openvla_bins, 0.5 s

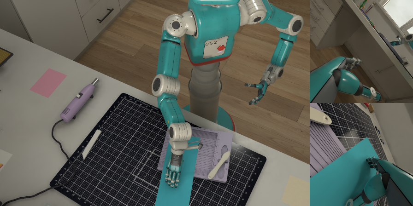R 79 235 1197, 5 53 85, -23 83 -51, 63, tips 8 -25 70, 14 85 72, 1 87 72, -9 83 72, -20 80 58. L 390 -40 1450, -98 18 -12, -21 -94 26, 63, tips 10 8 81, 14 -69 82, 3 -70 83, -8 -70 80, -19 -69 68. Camera 1870, -8 -58 -81

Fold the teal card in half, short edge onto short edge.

128 127 128 128 128 128 255 129 145 133 128 117 132 128 121 130 128 126 129 129 126 129 128 127 128 128 128 128 255 128 128 128 128 128 128 128 128 128 128 128 128 128 128 128
